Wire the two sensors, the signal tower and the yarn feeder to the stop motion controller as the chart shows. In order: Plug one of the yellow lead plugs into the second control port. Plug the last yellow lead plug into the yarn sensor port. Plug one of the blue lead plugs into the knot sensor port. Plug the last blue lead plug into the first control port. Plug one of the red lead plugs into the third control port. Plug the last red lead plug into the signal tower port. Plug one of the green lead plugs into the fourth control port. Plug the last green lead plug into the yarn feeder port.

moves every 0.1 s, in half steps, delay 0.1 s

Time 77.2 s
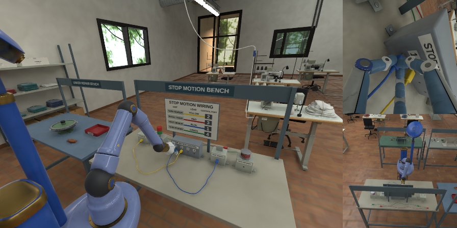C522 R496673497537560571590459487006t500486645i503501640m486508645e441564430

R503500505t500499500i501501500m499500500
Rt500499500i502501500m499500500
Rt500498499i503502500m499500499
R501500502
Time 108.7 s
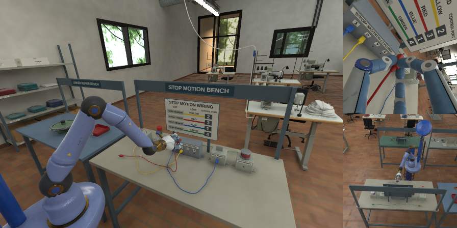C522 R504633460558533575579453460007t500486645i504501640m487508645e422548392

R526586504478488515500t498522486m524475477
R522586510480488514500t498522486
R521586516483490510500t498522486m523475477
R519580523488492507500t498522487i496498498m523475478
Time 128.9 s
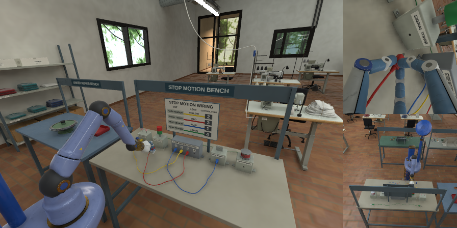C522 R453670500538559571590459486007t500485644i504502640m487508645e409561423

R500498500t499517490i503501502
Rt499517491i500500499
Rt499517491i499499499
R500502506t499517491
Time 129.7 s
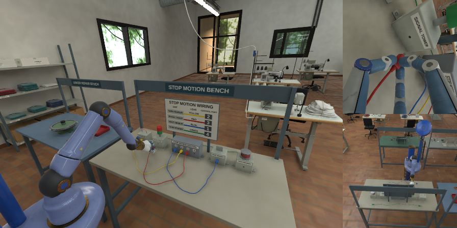C522 R454671503538560571590460485009t500485644i507503642m487508645e408563425

R509508539t499511495i504502502m511486492
R507506529498500500500t499512494i502501501m512485490
R504504517498500500500t499514492i498499498m515483487
R502500509t499510495i495498496m511488492
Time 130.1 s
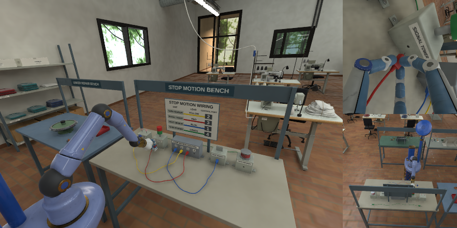C522 R456673511539562569590460485011t500485645i508504643m487509645e408567429

Rt499510495
R500500500t499510495i500501500m510486492
Rt499513493i498499499m513483489
Rt499515492i496498498m516482487
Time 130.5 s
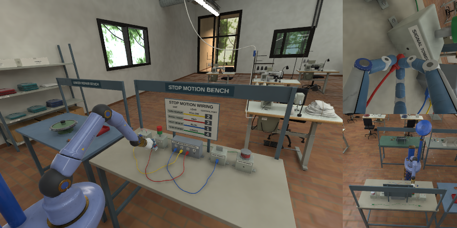C522 R456673512539562568590460485008t500485645i505503640m487509645e408567429

R501498502498500501500t499515492i496497498
R502498507t499515492
R505496512497500503500t499516491
R505498514495500503500
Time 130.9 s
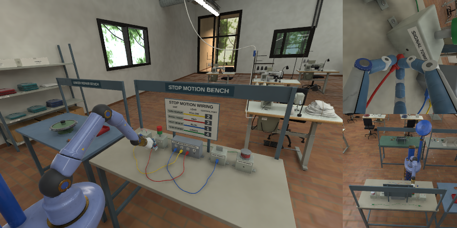C522 R456673513538563568591460486008t500485645i504502640m487508645e408568429

R505498512
R506500510
R508500510t499516491i498498499m516482487
R507500512
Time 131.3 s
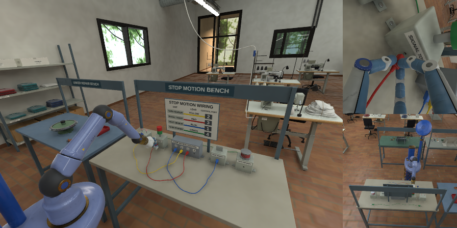C522 R458673516538565566591461487007t500485644i504502640m487508645e408569430

R505500512t499517490i497497498m518481485
R503500511t499520488i495496496m521480482
R504500509t499522487i493494495m523479480
Rt499523486i492494494m525478479
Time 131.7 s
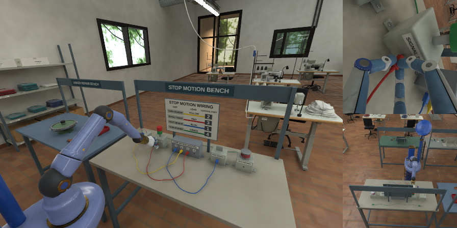C522 R458673517538565566591461487007t500485644i504502640m486508645e409570431

Rt499523486
Rt499522486
Rt499517490i494495496m520483485
Rt500506497i498498499m507494496
R501502504t500499500i501500500m499500500
Rt500499500i501501500
R500500502t500499500i502501500m499500500
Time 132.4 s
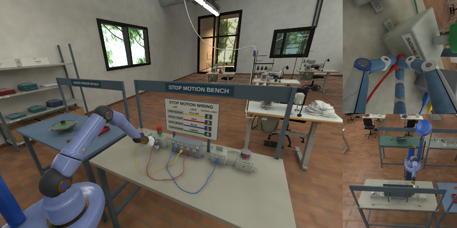C522 R458673517538565566591461487008t500484645i503501640m485508645e409570431

hold
R499500496
R495500486502500500500
R491502479504498499500
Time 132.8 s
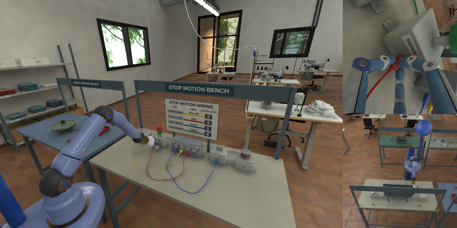C522 R458673517538565566591461487012t500482645i505502640m484509645e409570431

R489506477507498498500m501499499
R489512477504498499500
R493508486502498500500t500499501i507504504m499501501
Rt500498501i510506505
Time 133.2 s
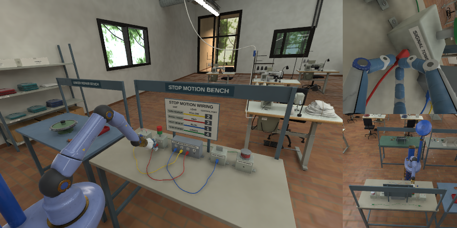C522 R456675513537562569591461486011t500483645i505502640m484508645e410568429

Rt500497501i510507505m498502501
Rt500497501i508505504m498501501
Rt500508501m507496501
Rt500509502m507496501
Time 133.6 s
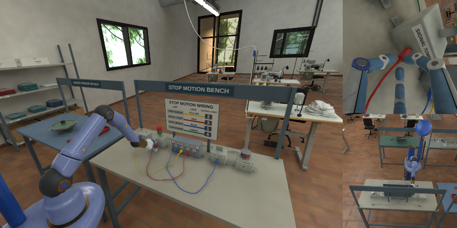C522 R456675512537562569591461487022t500480646i515509645m483510646e410568429

R500500500t500510500
Rt500506499m507496499
Rt500504499
Rm505497499
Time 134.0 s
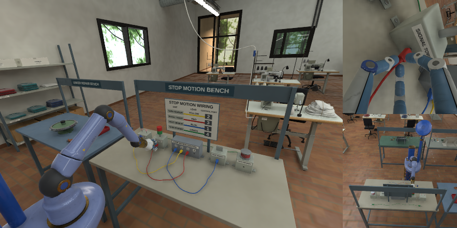C522 R456675512537562569591461487012t500490647i518510646m489506647e410568429

Rt500505499m507496498
Rt500507498m509494497
Rt500508497m510494496
Rt500509496m512493494
Rt500510495m513492492
R501500502
hold
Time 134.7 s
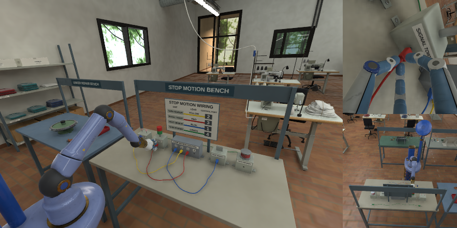C522 R456675512537562569591461487010t500491648i518510646m492506648e410568429

hold
R503500505
R504500507
R508500510t500500499m501498498
R509498513t500501498m502496497
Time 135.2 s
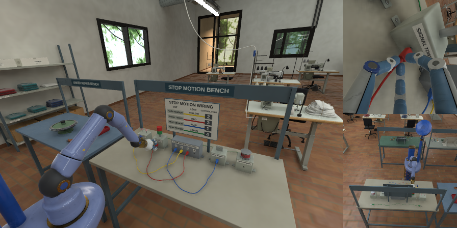C522 R456675512537562569591461487010t500492647i518510646m492506648e410569429

R510498517m503495496
R509500515t500504497m506493495
R509498515t500507496m509493494
R510498517502500499500t500510496m512494495
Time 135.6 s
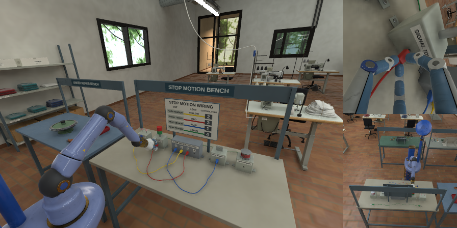C522 R457675514537563569591461487012t500489647i518510646m490504647e411570429

R512496519
R512494519
R512492519t500504499m505501499
R514490520t500508499m508501498
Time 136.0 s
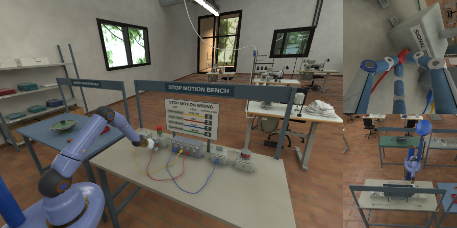C522 R457675514536563569591461487013t500489647i518510646m489503647e411570429

R514490520t500511498m512502497
Rt500513497m515503496
Rt500516494m515502495
Rt500515492m516500494
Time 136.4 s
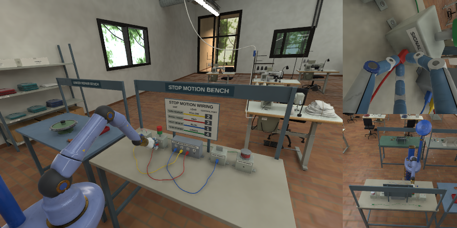C522 R457674514536563569591461488011t500491648i518510646m490507648e411569429

hold
hold
R513498514t500491499i495497500m497498497
R510498511t500484499i500500501m491500497
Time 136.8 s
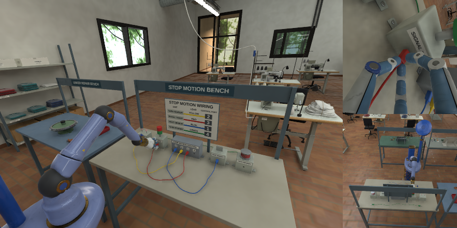C522 R457674514536563569591461487011t500493647i518510646m491509649e411569429

R505498503t500481498i501501500m488502496
R496498491t500484499i503502500m489505499
R489492479t500494500m496503501
R486482474t500502501m500502502
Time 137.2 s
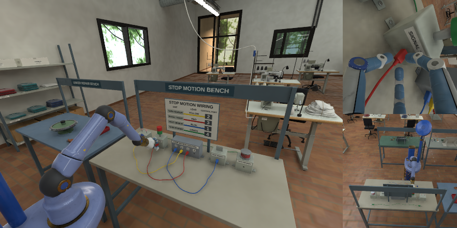C522 R458674514537562569591461487028t500475645i517510647m481509645e411569429

R483468469t500506501
R480458464
R483462469e478462474
R491474479
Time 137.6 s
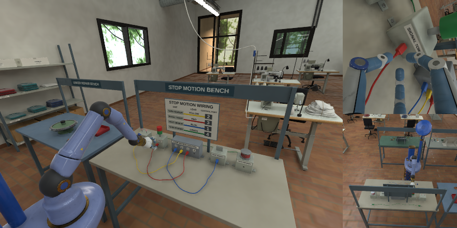C522 R454667507537561570591460487028t500478646i519511647m480511647e408561424

R496486491
hold
hold
hold
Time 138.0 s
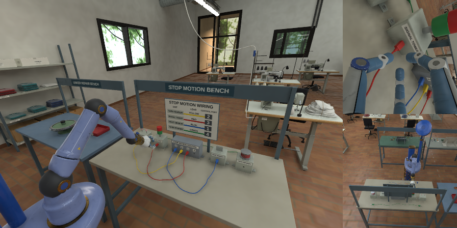C522 R453664505537561570591460487027t500478646i519511647m481511647e406558421

R499498498502496499500t500498500i502501500m499501500
R500492494505492497500
R501486488509486496500
R500480484512480495500m499500500
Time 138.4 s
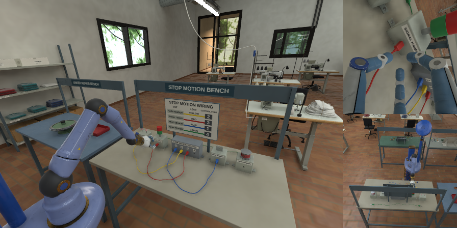C522 R453662504535559573591459489030t500477646i520511647m480512647e407557420

R504474476516474496500
R505472472517470496500
R508470469517468496500
R510468467517466496500
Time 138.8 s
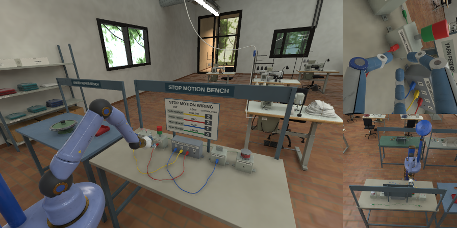C522 R453657499522549584590457502031t500476646i520512647m479512647e417556411

R513466464517466498500
R516466461515466499500
R518466461512466501500
R520466460510464500500
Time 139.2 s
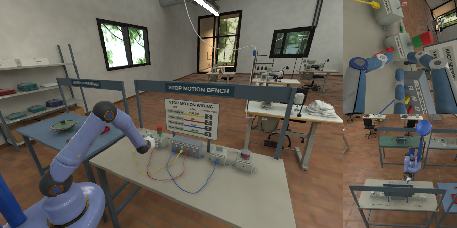C522 R455649492502539592587454518031t500476646i520512647m479512647e426555400

R522468460508464502500
R522468460504464501500
R522470462502464500500
R521472464500464500500
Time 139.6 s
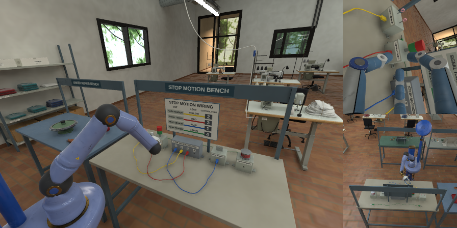C522 R459641483478535591580453538031t500476646i520512647m479512647e432556393

R523474467496464499500
R519476472494464499500
R516480477493464496500
R513484481491464496500
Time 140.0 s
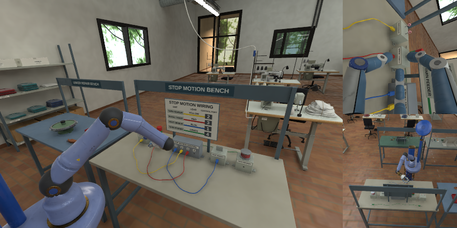C522 R462636476455538581567453558031t500476646i520512647m479512647e436560392

R512488486491468496500
R508492492493472496500
R505496497495480497500
R502498499497488497500
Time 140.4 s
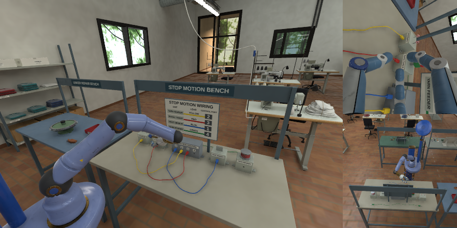C522 R464634473440544567550455574031t500476646i520512647m479512647e439566396

R500498500
hold
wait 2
B500499500
B501494500
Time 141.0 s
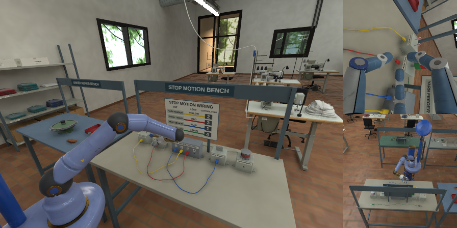C522 R464634472438546564547456576031t500476646i520512647m479512647e440567397

B503487500
B505481500
B507474500
B508468500
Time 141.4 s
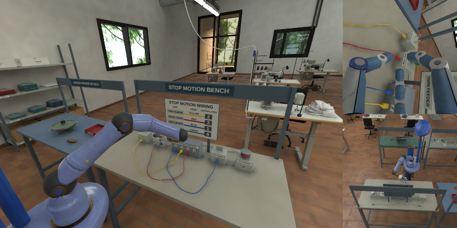C522 R471634471438546564547456576031t500476646i520512647m479512647e445567396

B510463500
B511457500
B512451500
B513447500
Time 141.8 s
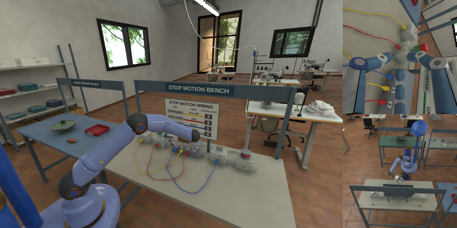C522 R488634468438546564547456576031t500476646i520512647m479512647e461567393

B515443500
B516440500
B516438500
B516435500
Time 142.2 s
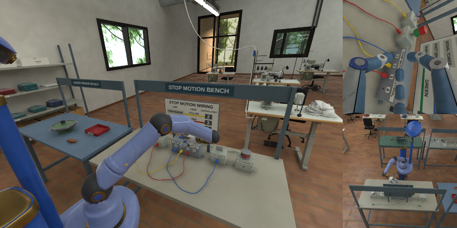C522 R513634463438546564547456576031t500476646i520512647m479512647e486567388

B517434500
B517433500
B517433500
B517434500
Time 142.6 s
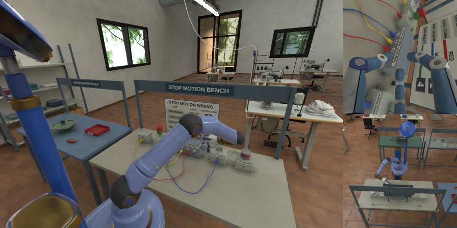C522 R542634458438546564547456576031t500476646i520512647m479512647e515567383

B516436500
B516437500
B515440500
B515444500
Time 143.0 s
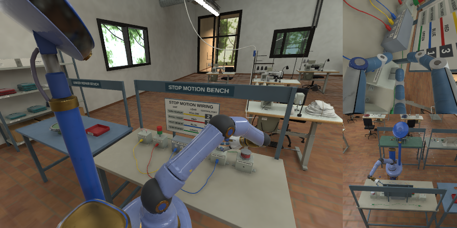C522 R571634452438546564547456576031t500476646i520512647m479512647e543567377

B514447500
B512452500
B511457500
B510463500
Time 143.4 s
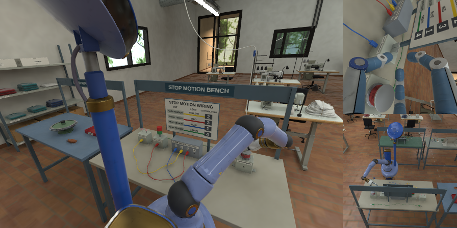C522 R593634448438545564547456576031t500476646i520512647m479512647e566567373

B508468500
B506474500
B505481500
B503488500
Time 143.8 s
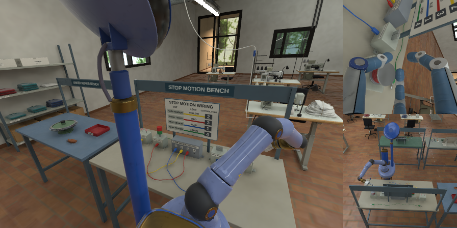C522 R606634446438545564547456576031t500476646i520512647m479512647e581567370

R498500501
B503499500
B510499500
B517499500
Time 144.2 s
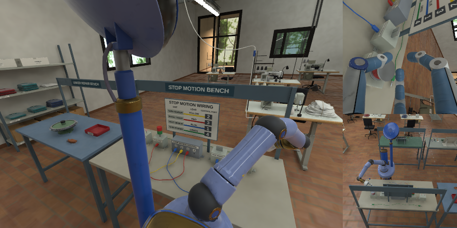C522 R608634446438546564547456576031t500476646i520512647m479512647e584567370

B524499500
B530499500
B535499501
B539498501
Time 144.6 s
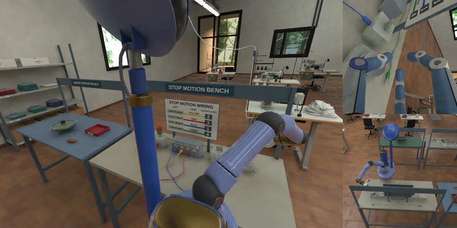C522 R614634456438546564547456576031t500476646i520512647m479512647e589567379

B541498500
B540498500
B539498500
B536498500
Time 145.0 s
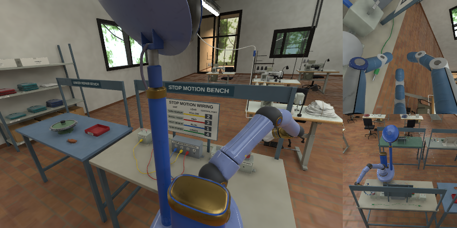C522 R622634472438546564547456576031t500476646i520512647m479512647e597567394

B531499500
B525499500
B518499500
B510500500
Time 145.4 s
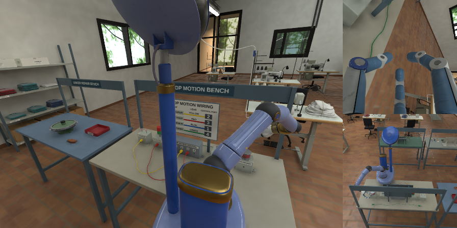C522 R628634483438546564547456577031t500476646i520512647m479512647e603567406

hold
hold
hold
hold
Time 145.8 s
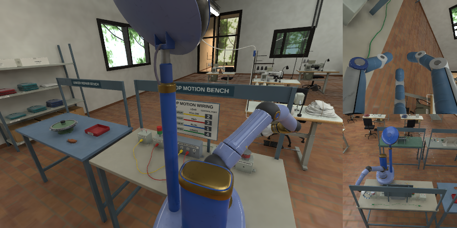C522 R628634484438546564547456576031t500476646i520512647m479512647e604567408

hold
hold
hold
R500506500499500498500
R499514498495500495500
